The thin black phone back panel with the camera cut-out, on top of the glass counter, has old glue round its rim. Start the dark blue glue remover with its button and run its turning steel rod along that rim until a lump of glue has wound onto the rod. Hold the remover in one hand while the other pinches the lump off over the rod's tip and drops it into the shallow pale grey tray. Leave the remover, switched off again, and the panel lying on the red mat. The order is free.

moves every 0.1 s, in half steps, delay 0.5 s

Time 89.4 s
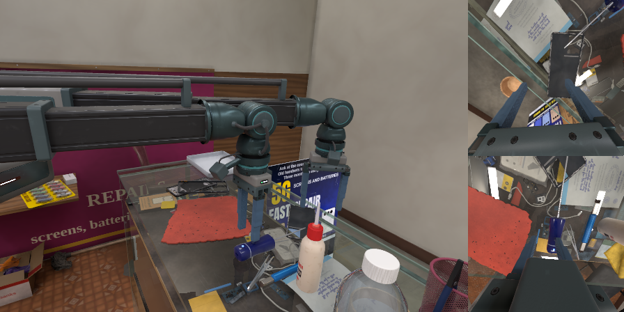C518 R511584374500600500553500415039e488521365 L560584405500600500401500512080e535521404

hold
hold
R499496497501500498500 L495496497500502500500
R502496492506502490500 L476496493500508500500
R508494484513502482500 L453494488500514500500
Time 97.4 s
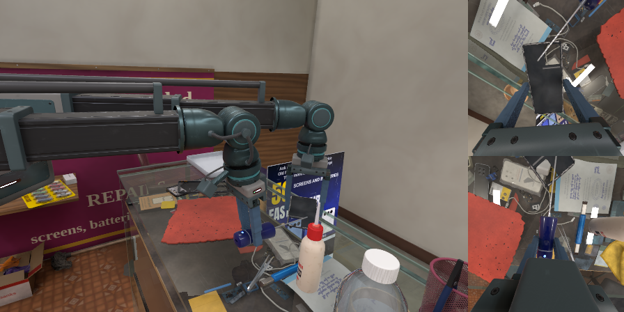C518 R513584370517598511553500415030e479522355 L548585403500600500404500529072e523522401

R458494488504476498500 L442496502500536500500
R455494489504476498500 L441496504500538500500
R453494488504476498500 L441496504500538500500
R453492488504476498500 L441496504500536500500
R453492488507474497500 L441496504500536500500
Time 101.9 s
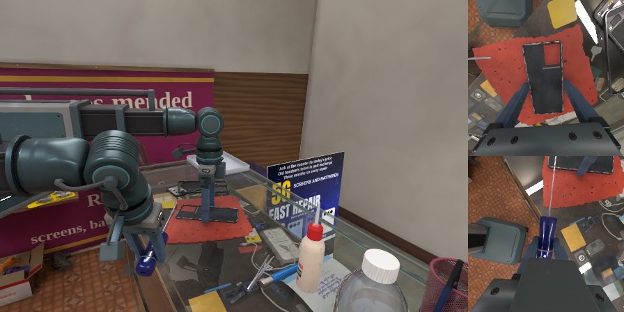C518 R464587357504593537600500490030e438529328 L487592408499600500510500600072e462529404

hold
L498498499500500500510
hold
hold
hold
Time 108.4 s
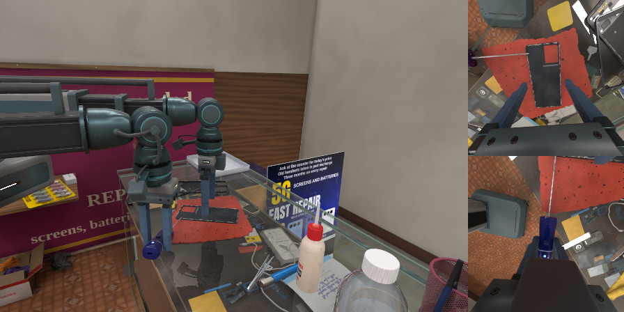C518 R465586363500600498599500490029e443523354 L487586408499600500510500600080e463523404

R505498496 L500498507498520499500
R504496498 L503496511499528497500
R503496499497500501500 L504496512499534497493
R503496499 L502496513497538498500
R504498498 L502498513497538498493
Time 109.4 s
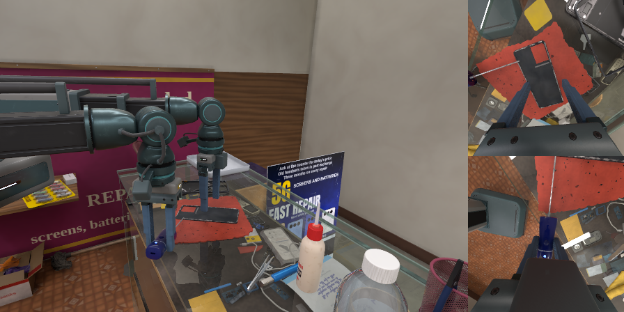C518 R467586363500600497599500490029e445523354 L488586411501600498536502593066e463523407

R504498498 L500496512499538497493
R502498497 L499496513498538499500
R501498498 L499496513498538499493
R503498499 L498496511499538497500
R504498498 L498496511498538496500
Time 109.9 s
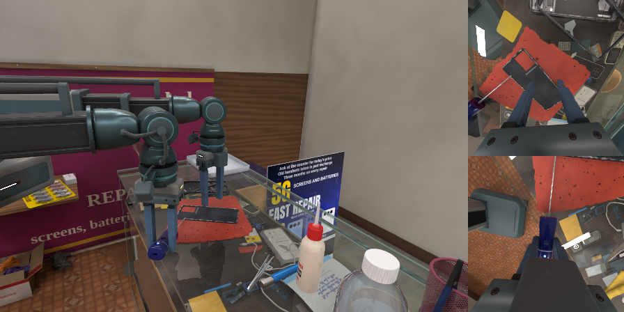C518 R468586363500600497599500490029e446523354 L489586414501600495566503575045e464523412

R502498497 L497496512497536498500
R501498498 L497496512498536499500
R503498499 L497496512498538499500
R504498498 L497496512498538499500
R502498497 L497496512499538497500
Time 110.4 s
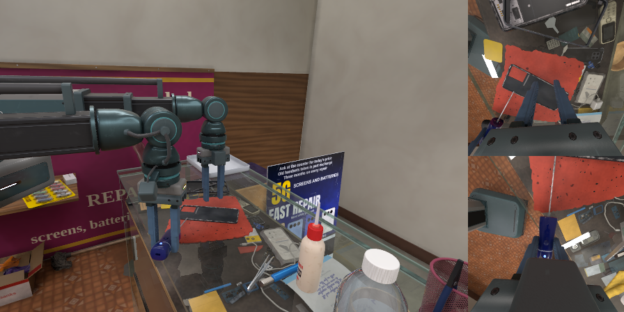C518 R469586363500600497599500490029e447523354 L489586418501600493589502546031e464523416

R502498497 L495496511498536496500
R504498498 L496496510498528499500
L496496507498520499500
R502498497
R502498497
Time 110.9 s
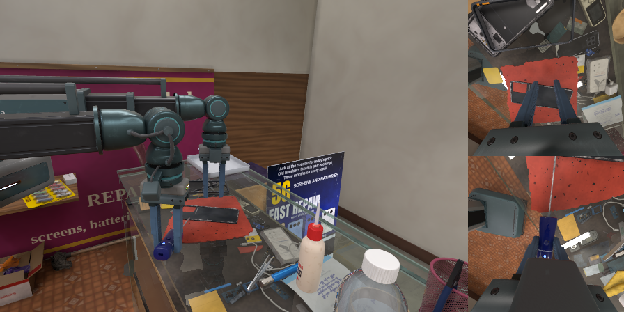C518 R471586362500600497599500490029e448523354 L489586422500600491599502513031e465523420

R504498498
hold
R503498499
R504498498
hold
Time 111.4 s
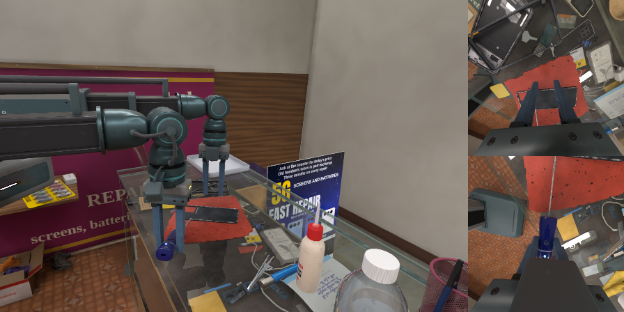C518 R472586362500600497599500490029e449523354 L489586424499599489599500490031e466523423

R502498497
R502498497
R504498498
hold
R503498499
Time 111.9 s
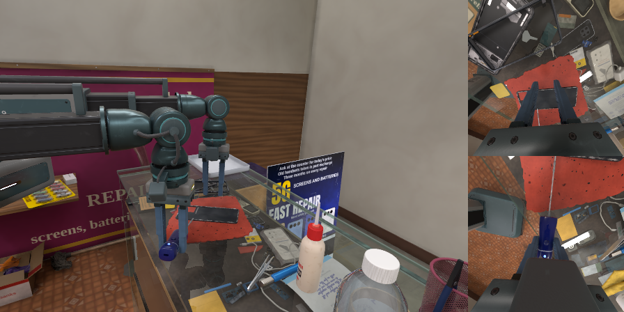C518 R473586362500600497599500490029e451523354 L489586424499599489600500490031e466523423

hold
R502498497
R502498497
R504498498
R503498499
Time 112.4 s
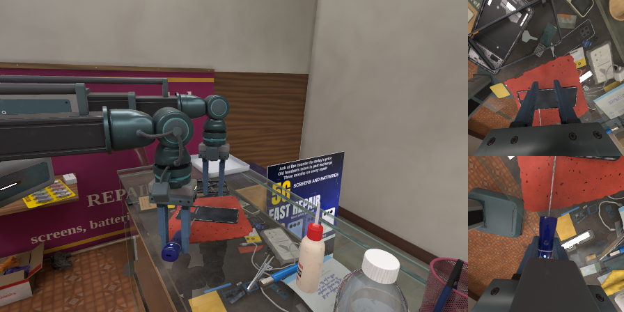C518 R474586362500600497599500490029e452523354 L489586424499599489600500490031e466523423

R503498499
R502498497
R502498497
R502498497498500499500
R503498499
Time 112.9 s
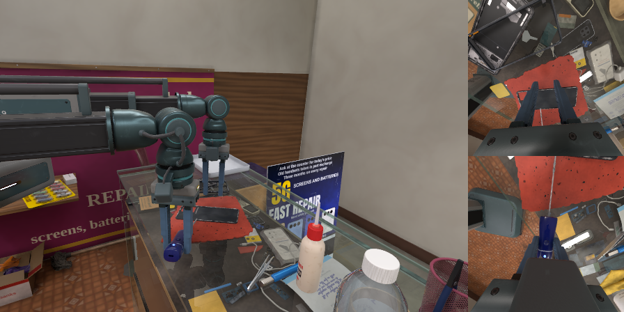C518 R476586362500600497599500490029e453523354 L489586424499599489600500490031e466523423

R503498499
R503498499
R502498497
R502498497
R502498497
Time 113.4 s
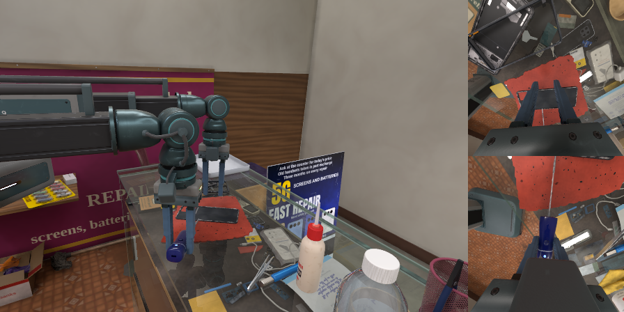C518 R477586362500600497599500490029e454523354 L489586424499599489600500490031e466523423

R504498498
hold
R501498498
R501498498
R504498498
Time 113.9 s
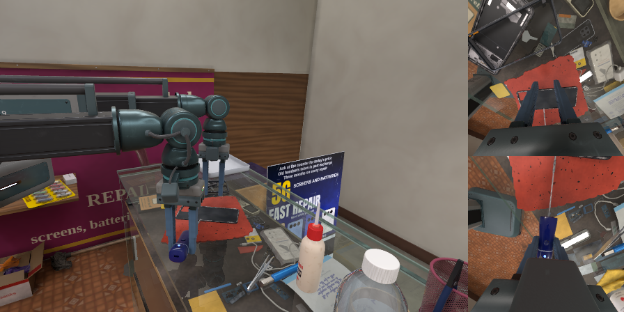C518 R478586362500600497599500490029e455523354 L489586424499599489600500490031e466523423

R504498498
R504498498
hold
R502498497
R502498497
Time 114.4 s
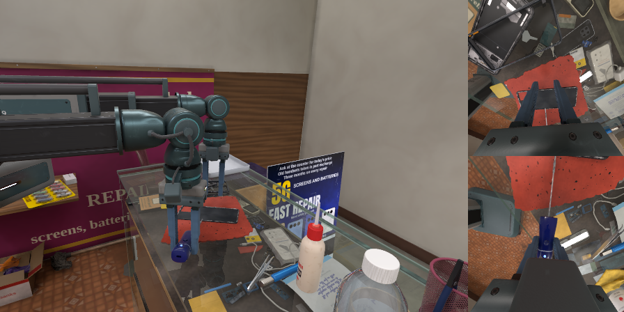C518 R479586361500600497599500490029e456523354 L489586424499599489600500490031e466523423

R504498498
hold
R501498498
R504498498
hold
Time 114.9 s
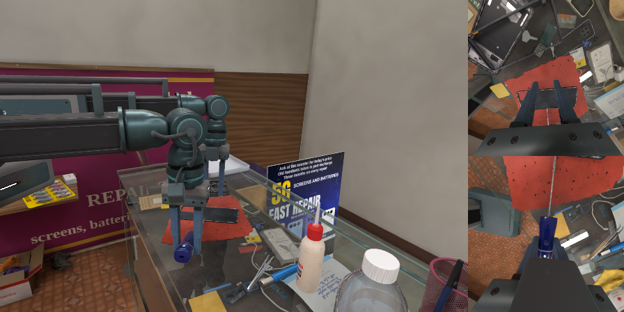C518 R480586361500600497599500490029e458523354 L489586424499599489600500490031e466523423

R502498497
R502498497
R504498498497500501500
R503498499
R501498498
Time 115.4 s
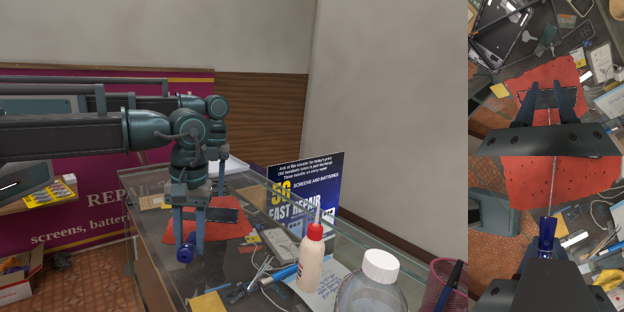C518 R482586361500600497599500490029e459523354 L489586424499599489600500490031e466523423

R502498497
R502498497
R503498499
R501498498
hold
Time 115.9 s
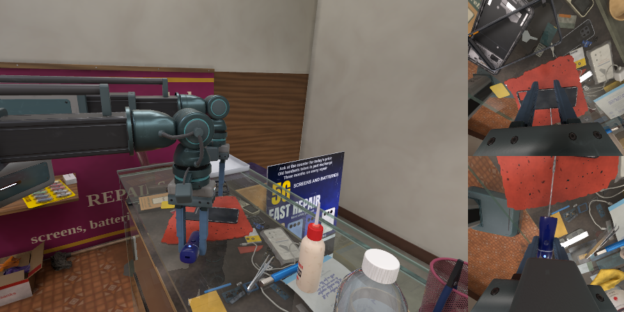C518 R483586361500600496600500490029e460523354 L489586424499599489600500490031e466523423

hold
hold
hold
R501498498
hold
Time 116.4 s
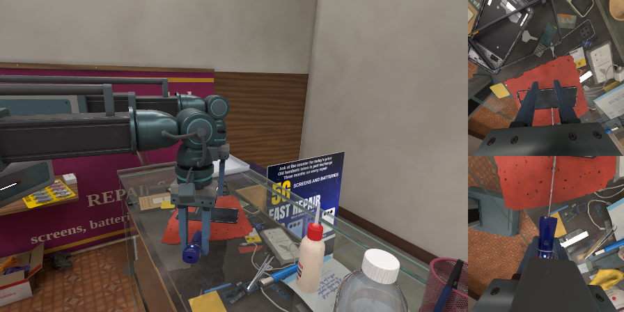C518 R484586361499600496600500490029e462523354 L489586424499599489600500490031e466523423

R502498497
R502498497
hold
R501498498
R501498498
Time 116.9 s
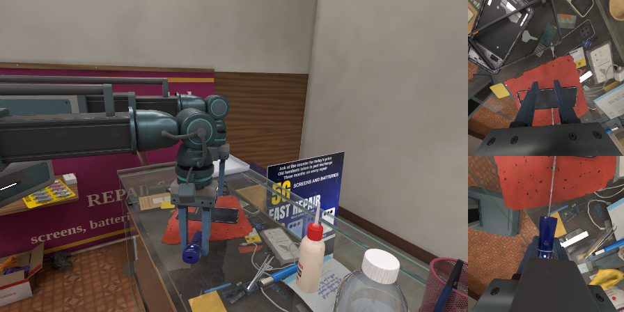C518 R484586361500600496599500490029e462523354 L489586424499599489600500490031e466523423

R501498498
R501498498
R502498497
R502498497
R501498498
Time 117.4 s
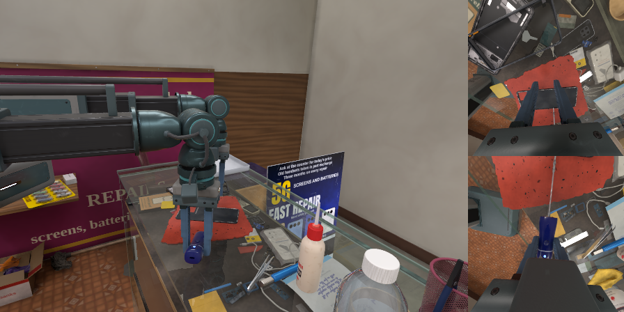C518 R485586361499600496600500490029e463523354 L489586424499599489600500490031e466523423

R503498499
hold
R501498498
R501498498
R502498497
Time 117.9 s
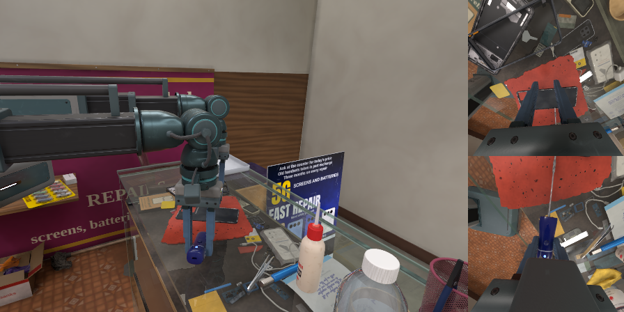C518 R486586360499600496599500490029e464523354 L489586424499599489600500490031e466523423

R502498497
R501498498
R501498498
R501498498
R501498498
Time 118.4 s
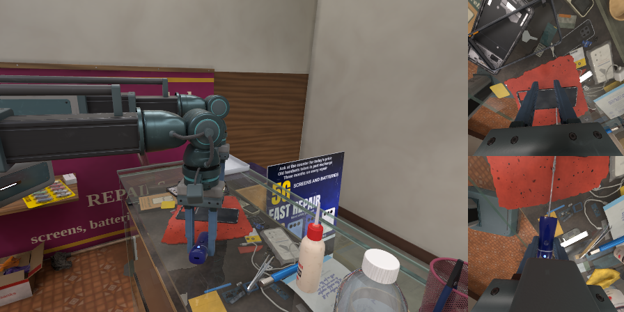C518 R487586361499600496599500490029e465523354 L489586424499599489600500490031e466523423

R501498498
R501498498
R501498498
R501498498
R502498497
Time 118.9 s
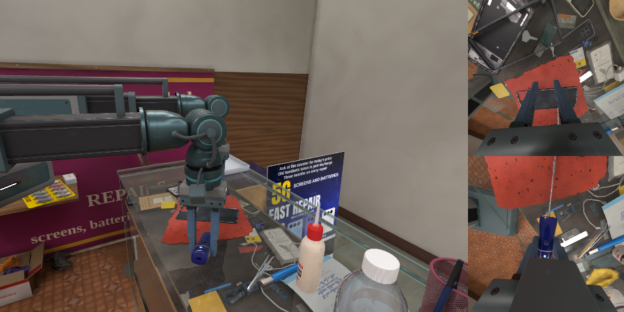C518 R488586360499600496599500490029e466523354 L489586424499599489600500490031e466523423

R502498497
R501498498
R501498498
R501498498
R501498498
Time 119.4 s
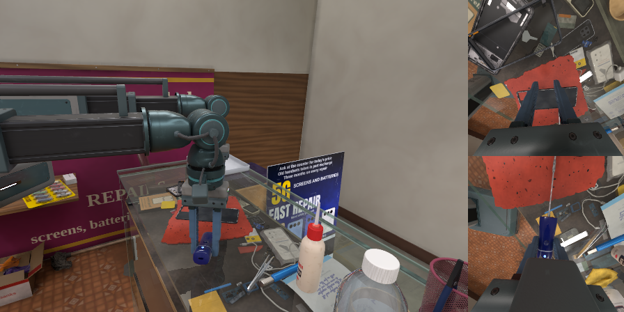C518 R489586360499600496599500490029e467523354 L489586424499599489600500490031e466523423

R501498498
R502498497
R502498497
R501498498
R501498498
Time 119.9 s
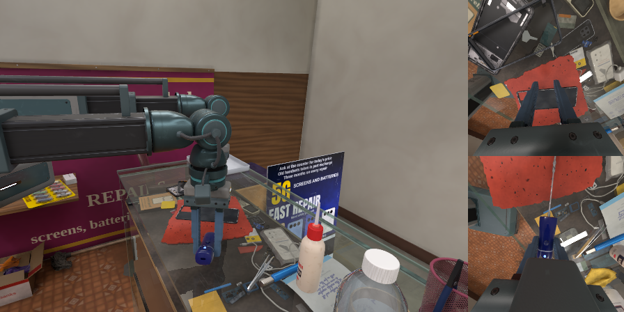C518 R490586360499600496599500490029e468523354 L489586424499599489600500490031e466523423

R501496498
R501498498498500499500
R501498498
R502498497
R502498497
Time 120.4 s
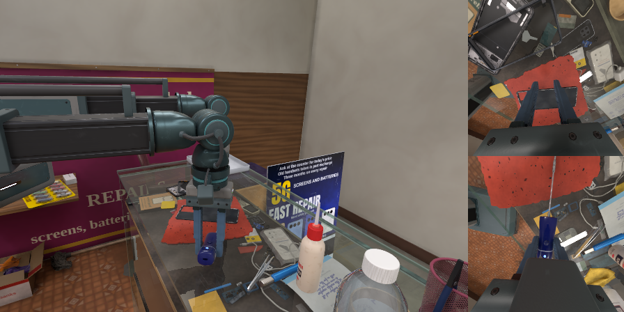C518 R491586360499600496599500490029e468523354 L489586424499599489600500490031e466523423

R501498498
R501498498
R501496498
R502498497
R502498497
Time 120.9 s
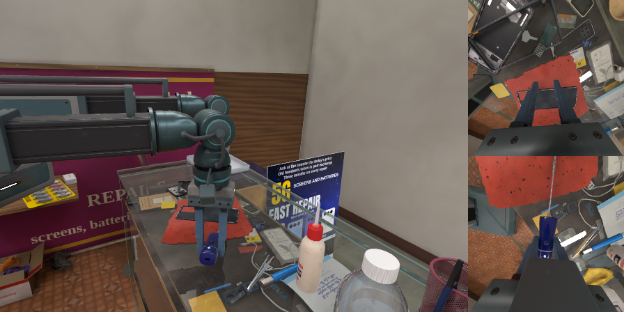C518 R492586360500600496600500490029e469523354 L489586424499599489600500490031e466523423

R501498498
R501496498
R501496498
R502496497
R502496497
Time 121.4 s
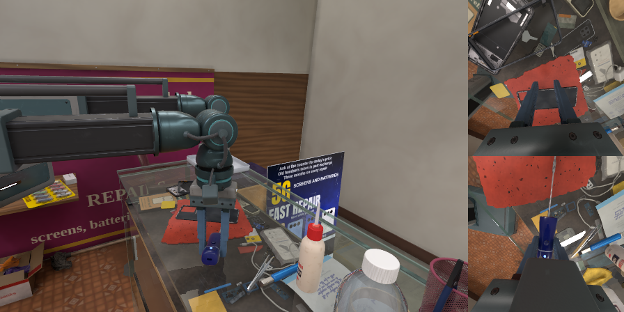C518 R493586360500600496600500490029e470523354 L489586424499599489600500490031e466523423

R501496498
R501496498497500501500
R501496498
R502498497
R502498497
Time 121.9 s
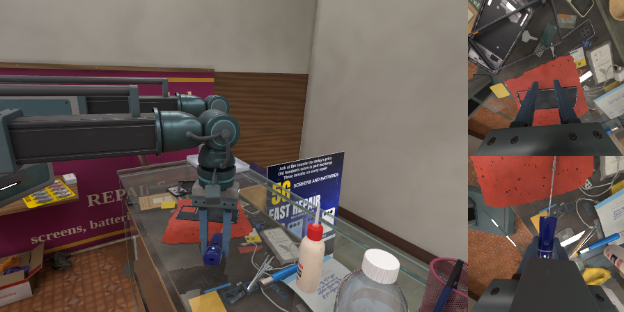C518 R494586360500600496600500490029e471523354 L489586424499599489600500490031e466523423

hold
R501498498
R501496498
R502498497
R502498497
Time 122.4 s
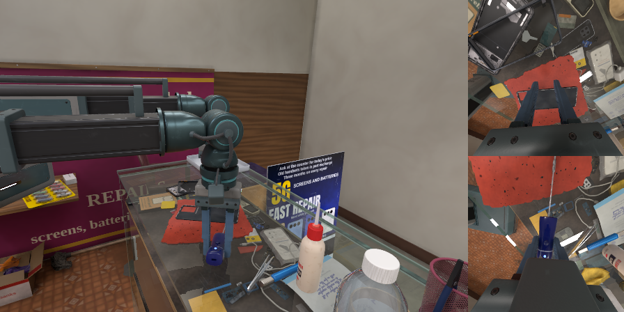C518 R495586360499600495600500490029e472523354 L489586424499599489600500490031e466523423

R501498498
R501496498
R501496498
R501496498
R501496498
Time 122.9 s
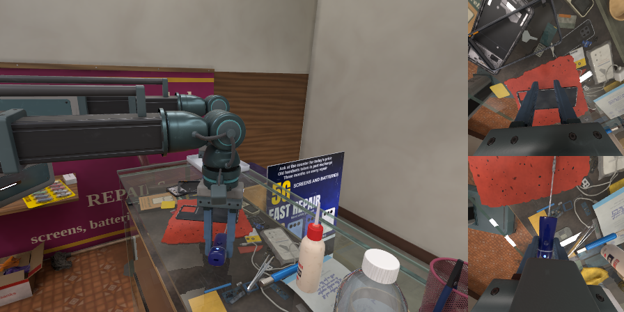C518 R496586360499600495600500490029e473523354 L489586424499599489600500490031e466523423

R502496497
R502496497
R501496498
R501496498
R501496498
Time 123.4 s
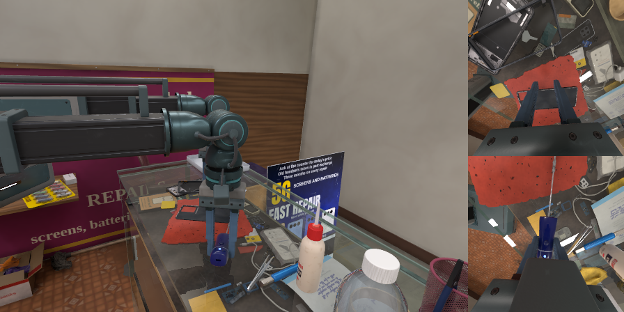C518 R497586359499600495600500490029e474523354 L489586424499599489600500490031e466523423

R501496498
R501496498
R501496498
hold
R499496497
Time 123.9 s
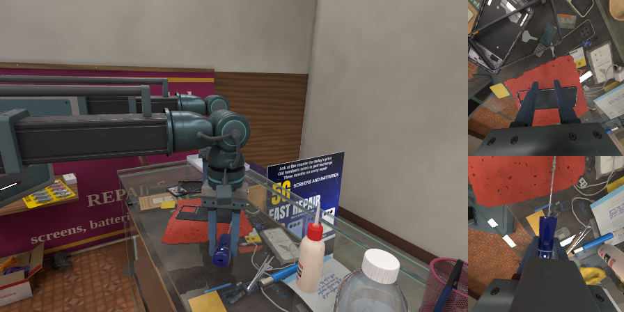C518 R498586359499600495600500490029e475523354 L489586424499599489600500490031e466523423

hold
hold
hold
hold
R497498512505502499500
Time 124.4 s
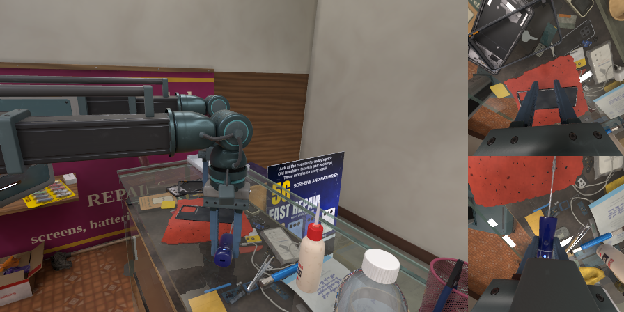C518 R499586359499600495600500490029e476523354 L489586424499599489600500490031e466523423

R498498529511502497500
R501498545510500499500
R503496553
R502496558
R503496553497500501500
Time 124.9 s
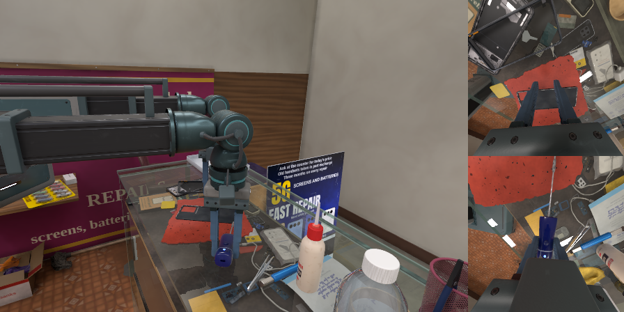C518 R499586359499600495600500490029e476523354 L489586424499599489600500490031e466523423

R501496533490500501500
R499496513486500501500
R496496500488500500500 L498496499
R495496497
R495496497
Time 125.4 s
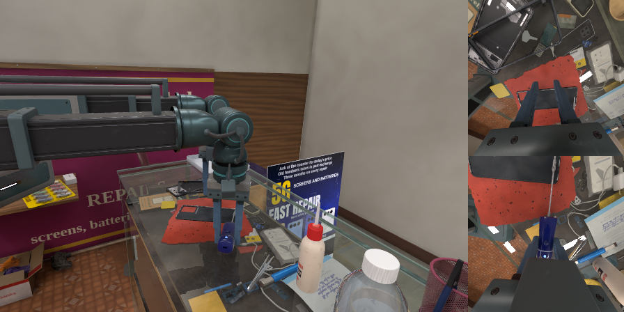C518 R500586371500600500599500490029e477523362 L489586424499599489600500490031e466523423

hold
R496496500
R496496500
R494496499
hold
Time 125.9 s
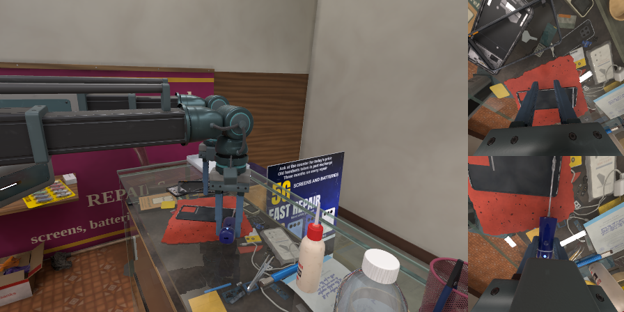C518 R500586376499600492599500490029e478523370 L489586424499599489600500490031e466523423

hold
R497496498
hold
R494496499
hold
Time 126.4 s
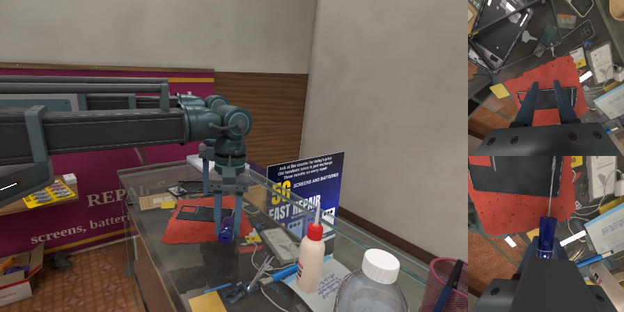C518 R500586376499600492599500490029e478523371 L489586424499599489600500490031e466523423

hold
R497496498
R494496499
hold
hold
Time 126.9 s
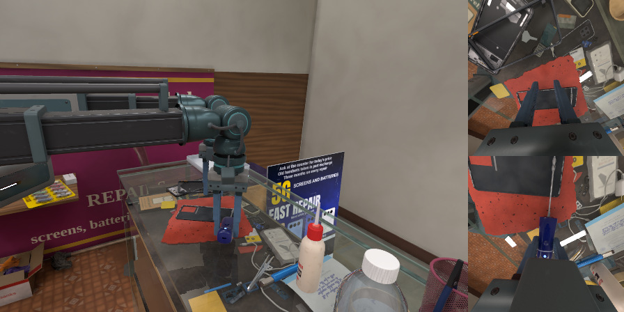C518 R499586376499600492599500490029e477523371 L489586424499599489600500490031e466523423

R497496498
R495496497
R494496499
hold
R497496498
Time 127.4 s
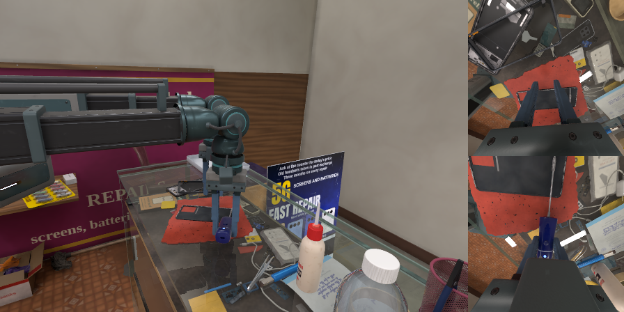C518 R499586376499600492599500490029e477523371 L489586424499599489600500490031e466523423

R495496497
hold
R496496500
R496496500
hold
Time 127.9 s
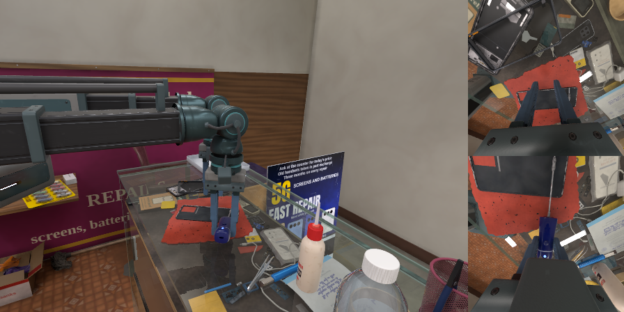C518 R498586376499600492599500490029e476523371 L489586424499599489600500490031e466523423

R495496497
R494496499
hold
hold
R497496498
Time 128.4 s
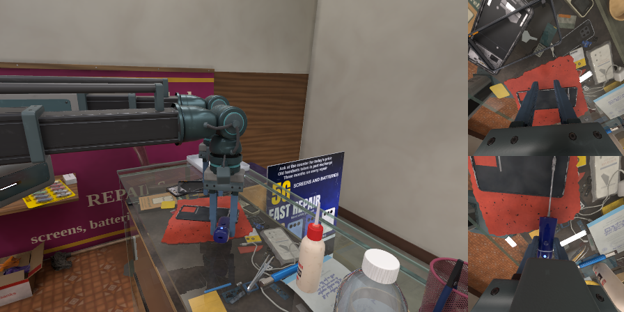C518 R497586376499600492599500490029e475523371 L489586424499599489600500490031e466523423

R495496497497500501500
R494496499
hold
R495496497
R495496497
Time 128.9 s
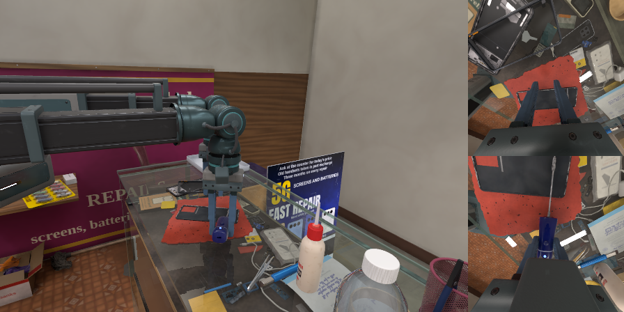C518 R497586376499600492599500490029e475523371 L489586424499599489600500490031e466523423

hold
R496496500
hold
R494496499
hold
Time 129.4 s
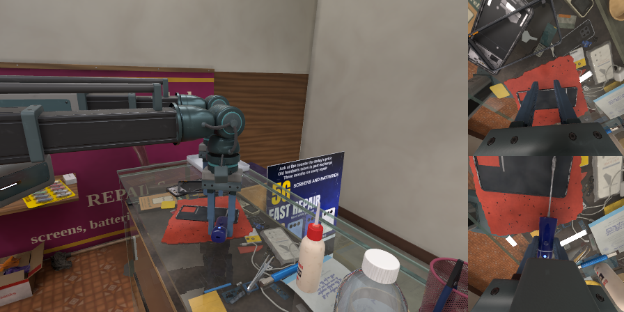C518 R496586376499600491599500490029e474523371 L489586424499599489600500490031e466523423

hold
R497496498
R494496499
hold
hold
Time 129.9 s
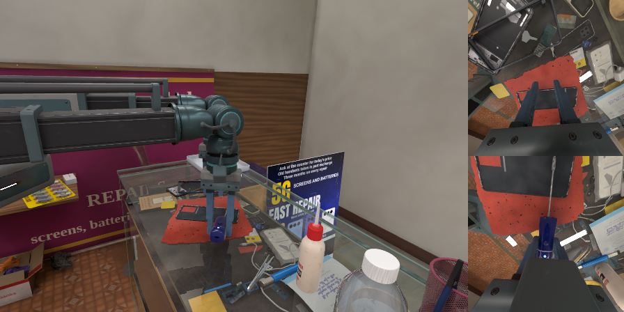C518 R496586376499600491599500490029e474523371 L489586424499599489600500490031e466523423

R497496498
R494496499
hold
hold
R497496498
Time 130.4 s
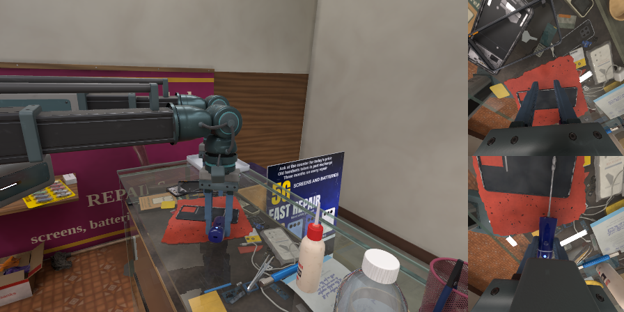C518 R495586376499600491599500490029e473523371 L489586424499599489600500490031e466523423

hold
R494496499
hold
hold
R497496498
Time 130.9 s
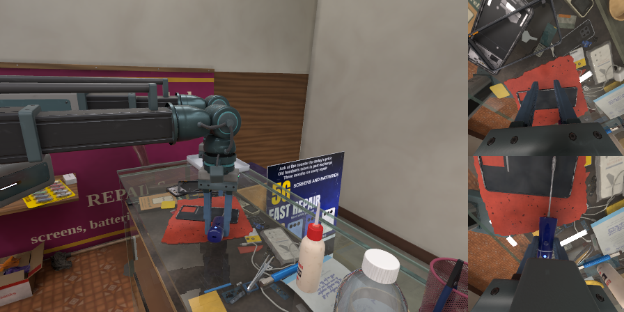C518 R494586376499600491599500490029e473523371 L489586424499599489600500490031e466523423

R494496499
R494496499498500499500
hold
R497496498
R495496497
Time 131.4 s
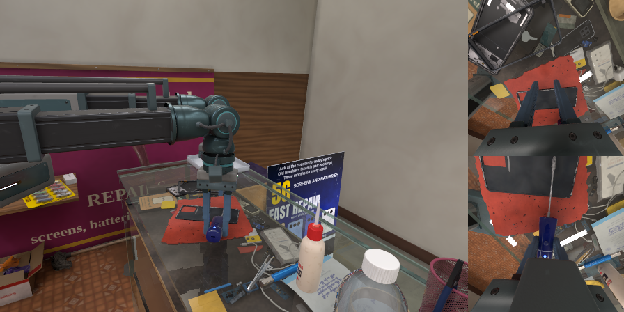C518 R494586377499600491599500490029e472523371 L489586424499599489600500490031e466523423

R494496499
hold
hold
R497496498
R495496497
